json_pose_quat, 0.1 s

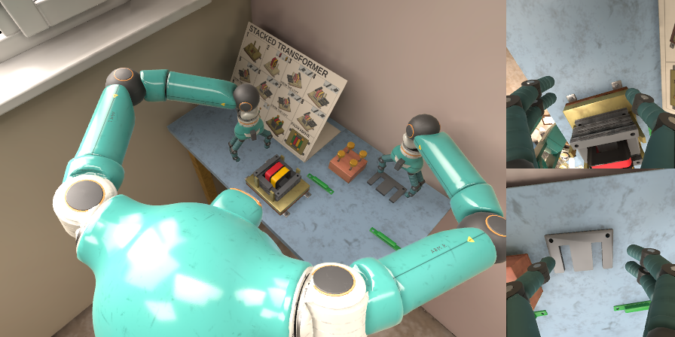R 508 -360 52, -3 -4 -100, -49 -87 4, 90, tips 0 -54 145, 12 53 147, -12 53 147. L 451 90 75, 0 0 -100, 68 -73 0, 89, tips 0 54 145, 12 -53 147, -12 -52 146. Base. Camera -96 -183 916, 48 24 -84, 37 -93 -6
{"right": {"position": [0.508, -0.360, 0.052], "rotation": [0.021, 0.968, -0.252, -0.008], "gripper": 0.090, "thumb": [0.000, -0.054, 0.145], "index": [0.012, 0.053, 0.147], "middle": [-0.012, 0.053, 0.147]}, "left": {"position": [0.451, 0.090, 0.075], "rotation": [0.001, -0.931, -0.365, 0.002], "gripper": 0.089, "thumb": [0.000, 0.054, 0.145], "index": [0.012, -0.053, 0.147], "middle": [-0.012, -0.052, 0.146]}, "base": [0.000, 0.000, 0.000]}

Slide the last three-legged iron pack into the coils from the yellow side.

{"right": {"position": [0.519, -0.354, 0.052], "rotation": [0.004, 0.980, -0.198, -0.005], "thumb": [0.000, -0.055, 0.145], "index": [0.012, 0.054, 0.147], "middle": [-0.012, 0.054, 0.147]}, "left": {"position": [0.451, 0.090, 0.076], "rotation": [0.000, -0.931, -0.365, 0.003], "thumb": [0.000, 0.053, 0.146], "middle": [-0.012, -0.053, 0.147]}}
